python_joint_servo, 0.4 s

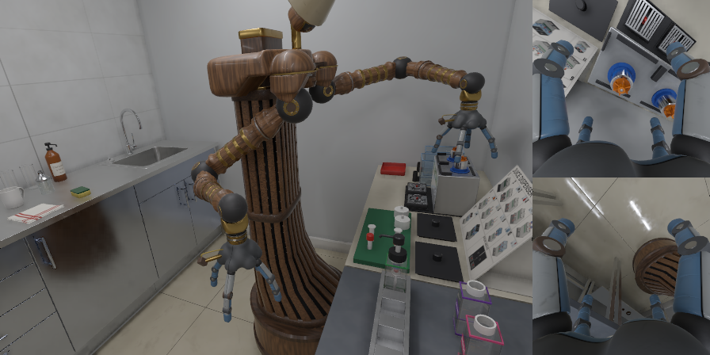R joints -6 -58 71 130 54 -97 -131, 3 -617 57, 0 0 -100, 0 100 0, 195, tips 0 -110 179, 109 0 179, 0 109 179, -109 0 179. L joints 42 99 -98 101 -83 80 -140, 694 177 277, 2 0 -100, -95 33 -2, 195, tips 0 108 180, 111 0 178, 0 -109 180, -111 0 178. Torso joints 362. Base. Camera 383 -1243 695, -37 86 -36, 93 36 -9
right.servo_j([-0.105, -1.012, 1.243, 2.261, 0.943, -1.699, -2.293])
right.gripper.move(0.195)
right.move_thumb(0.000, -0.110, 0.179)
right.move_index(0.109, 0.000, 0.179)
right.move_middle(0.000, 0.109, 0.179)
right.move_ring(-0.109, 0.000, 0.179)
left.servo_j([0.725, 1.729, -1.711, 1.766, -1.457, 1.393, -2.452])
left.gripper.move(0.195)
left.move_thumb(0.000, 0.108, 0.180)
left.move_index(0.111, 0.000, 0.178)
left.move_middle(0.000, -0.109, 0.180)
left.move_ring(-0.111, 0.000, 0.178)
torso.move(0.362)
base.move(0.000, 0.000, 0.000)

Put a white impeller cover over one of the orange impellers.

left.servo_j([0.726, 1.731, -1.710, 1.773, -1.456, 1.394, -2.450])
left.gripper.move(0.190)
left.move_thumb(0.000, 0.101, 0.179)
left.move_index(0.104, 0.000, 0.179)
left.move_middle(0.000, -0.104, 0.178)
left.move_ring(-0.104, 0.000, 0.179)
